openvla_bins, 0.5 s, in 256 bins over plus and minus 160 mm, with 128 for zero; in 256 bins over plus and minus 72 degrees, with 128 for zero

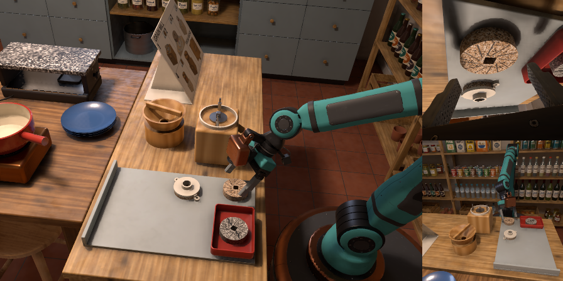R 73 116 1116, -59 73 33, 37 61 -70, 88. Camera 860, 5 -77 -64

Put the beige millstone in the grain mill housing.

127 137 136 128 128 128 204
